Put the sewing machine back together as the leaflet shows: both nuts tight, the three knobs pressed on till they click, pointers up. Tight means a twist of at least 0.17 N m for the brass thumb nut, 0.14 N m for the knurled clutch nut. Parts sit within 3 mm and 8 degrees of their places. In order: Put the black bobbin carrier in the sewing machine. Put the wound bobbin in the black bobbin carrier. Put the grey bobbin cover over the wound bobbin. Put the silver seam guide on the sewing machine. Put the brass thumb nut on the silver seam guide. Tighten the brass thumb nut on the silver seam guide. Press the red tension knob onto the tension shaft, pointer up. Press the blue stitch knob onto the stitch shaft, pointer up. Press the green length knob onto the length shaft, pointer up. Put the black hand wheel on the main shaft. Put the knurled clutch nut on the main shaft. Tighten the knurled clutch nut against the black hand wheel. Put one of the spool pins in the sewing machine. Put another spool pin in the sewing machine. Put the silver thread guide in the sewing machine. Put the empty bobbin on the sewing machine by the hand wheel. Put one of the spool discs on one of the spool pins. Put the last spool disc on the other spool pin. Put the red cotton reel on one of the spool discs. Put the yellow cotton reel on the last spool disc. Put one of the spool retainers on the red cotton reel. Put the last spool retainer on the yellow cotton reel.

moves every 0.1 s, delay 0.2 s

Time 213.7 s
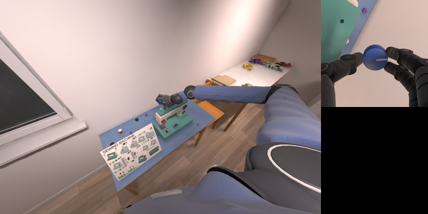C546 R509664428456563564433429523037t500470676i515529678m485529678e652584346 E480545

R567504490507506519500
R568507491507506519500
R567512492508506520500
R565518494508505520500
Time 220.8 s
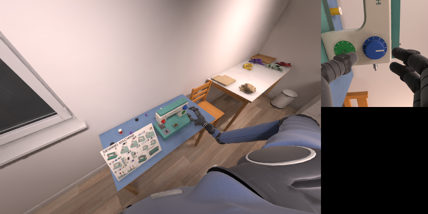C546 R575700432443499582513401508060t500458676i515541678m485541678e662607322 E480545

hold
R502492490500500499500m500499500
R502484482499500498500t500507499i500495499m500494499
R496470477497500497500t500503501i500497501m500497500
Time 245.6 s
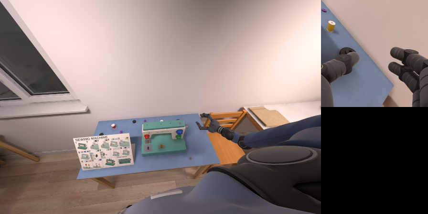C545 R589698404448540575559453566055t500461676i515538678m485538678e680569308 E480545

R476514517482496481500
R475514519483495482500
R473514521483495483500
R471514523483495483500
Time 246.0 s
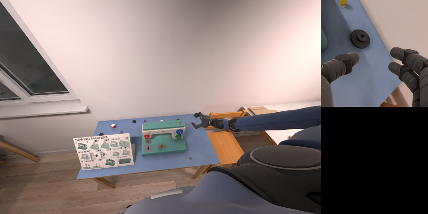C545 R580706412458569560542457580055t500461676i515538678m485538678e677570313 E480545

R470513523483494483500e468527547
R471513522483494484500
R471512523484495485500
R472513522484495485500
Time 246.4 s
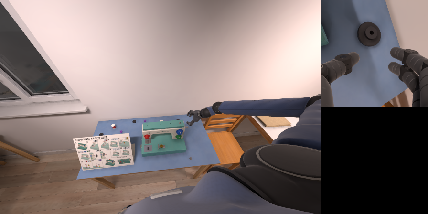C546 R568714421472588538526469591055t500461676i515538678m485538678e665581330 E480545

R473514520484494485500
R474514517484494486500
R476515515485495487500
R479516512487496489500e438515544
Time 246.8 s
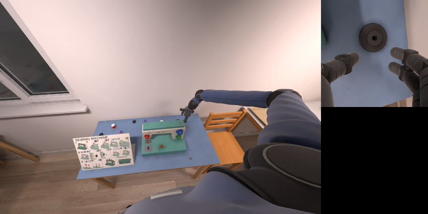C546 R559720429488598516513486598055t500461676i515538678m485538678e644591352 E480545

R486519506490497492500
R492516502494498495500
hold
R498501499
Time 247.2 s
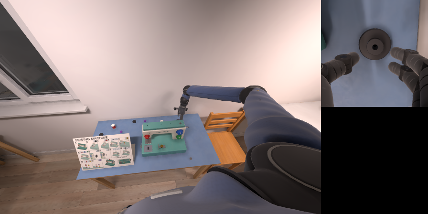C546 R554728432499600500508500600055t500461676i515538678m485538678e625596364 E480545

hold
R499499499
hold
hold
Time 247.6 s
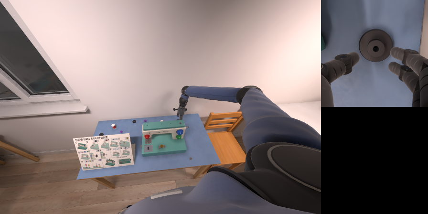C546 R553729433500600500507500600055t500461676i515538678m485538678e624597365 E480545

hold
R500499499
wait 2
R499498499
R499499499
R497509499
R495520499
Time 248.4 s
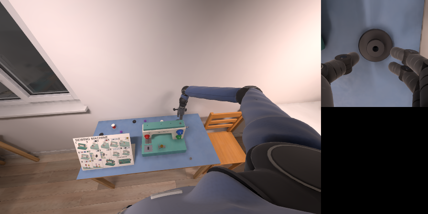C546 R553729433500600500508500600055t500461676i515538678m485538678e624597365 E480545

R495523499
R498521499
R500514499
R500509498
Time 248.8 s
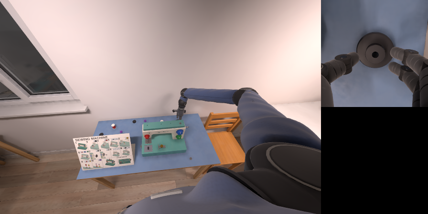C546 R552737433500600500508500600055t500461676i515538678m485538678e620602365 E480545

hold
R499500498
hold
hold
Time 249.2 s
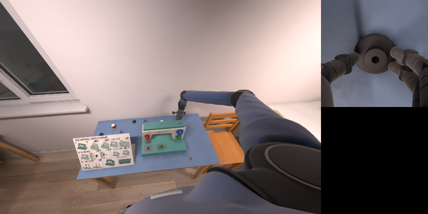C546 R552741433500600500508500600055t500461676i515538678m485538678e619604365 E480545

Rt500503500i500497500m500497500
R500498499t500504500i500495500m500495500
Rt500504500m500495500
R500498499t500504500i500495500m500495500
Rt500504500i500495500m500495500
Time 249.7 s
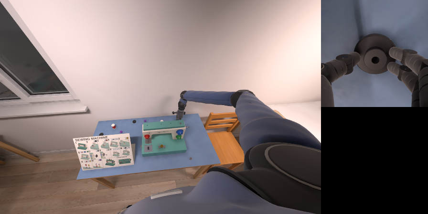C546 R552741433500600500508500600048t500464676i515534678m485534678e619604365 E480545

Rt500504500i500495500m500495500
Rt500504500i500495500m500495500
Rt500504500i500495500m500495500
Rt500499500i500495500m500501500
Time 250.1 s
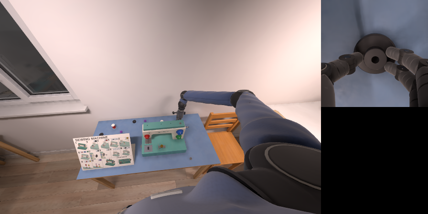C546 R552741433500600500508500600038t500468676i515529678m485529678e619604365 E480545

Rt500503499i500498499m500497499
Rt500513496i500492497m500490497
Rt500518494i500489496m500486496
Rt500517495i500488497
hold
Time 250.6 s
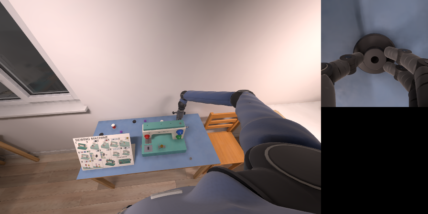C546 R552742433500600500508500600034t500470676i515526677m485528678e619604365 E480545

Rm500487496
Rt500516495i500488496
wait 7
R500497499
R500495499
R499493499
R499492499
R499490499
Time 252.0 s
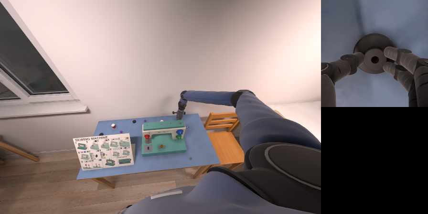C546 R552741433500600500508500600034t500470676i515526678m485528678e619603365 E480545

R500488498e500493503
R500487498t500519494i500486496m500485496e499493504
R500488499t500521493i500484495m500483495e499497502
Rt500523492i500483494m500481494
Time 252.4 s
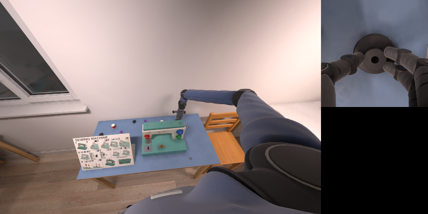C546 R552737433500600500508500600034t500471676i515526678m485528678e621600365 E480545

R500496499
hold
Ri500482494
R499497499
R500488498500500501500
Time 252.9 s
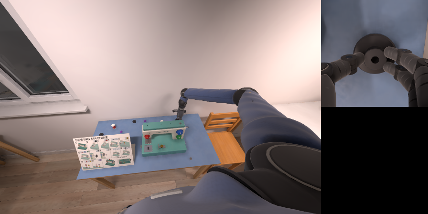C546 R552735433500600500508500600033t500471676i515526678m485527678e621600365 E480545

R502478498500499503500
R510468496499498511500
R518463492498497520500
R527465488498497526500
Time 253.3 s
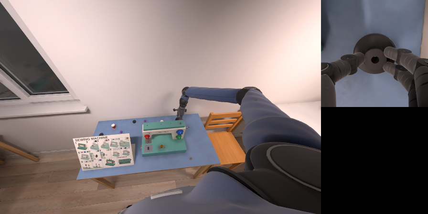C546 R554728432493600500506501600033t500471676i515526678m485527678e629596362 E480545

R530469486498497530500e554483459
R533472482498497533500
R534474478499497535500
R536478474499497536500
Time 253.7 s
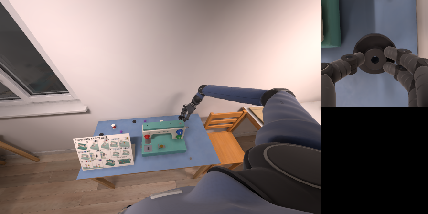C546 R564714427454589496500505600033t500471676i515526678m485527678e651588345 E480545

R534482473500497533500
R529487472500498529500e517501477
R525491472500499527500e511506482
R521492472500499525500
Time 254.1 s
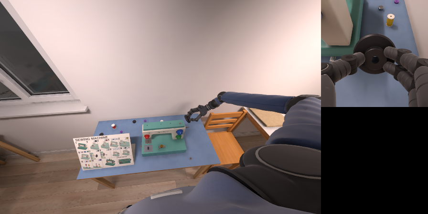C546 R576706416420559493494503600033t500471676i515526678m485527678e664586330 E480545

R515494473500500521500
R510496474499500518500
R508497474499500516500
R507497474500500516500e501522487
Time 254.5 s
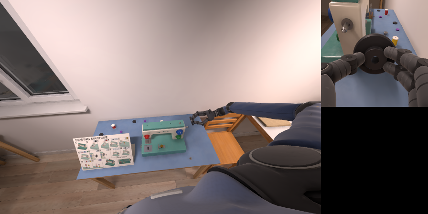C546 R583703406406533492492501600033t500471676i515526678m485527678e668589322 E480545

R503497474500500516500e500524486
R497497473499500514500e500527484
R492497472499500513500e499530482
R488497477499500511500
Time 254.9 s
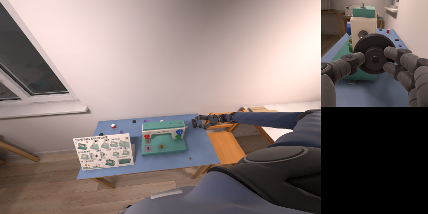C546 R584701395401512491491500600033t500471676i515526678m485527678e670596315 E480545

R484498484499501507500
R486499491500501504500
R493498496
hold
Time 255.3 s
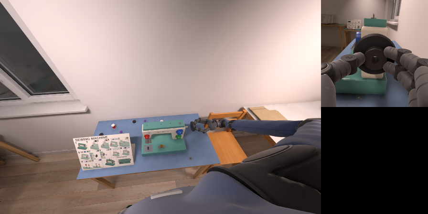C546 R579700388400502491491500600033t500471676i515526678m485527678e670602311 E480545

hold
R498499499
R492499499500499501500
R486499498
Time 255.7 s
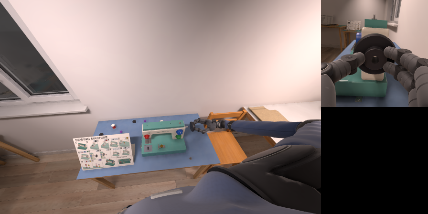C546 R578701388400501491491500600033t500471676i515526678m485527678e670603310 E480545

R487499498500500501500
R493499498
R496498498
R496498498
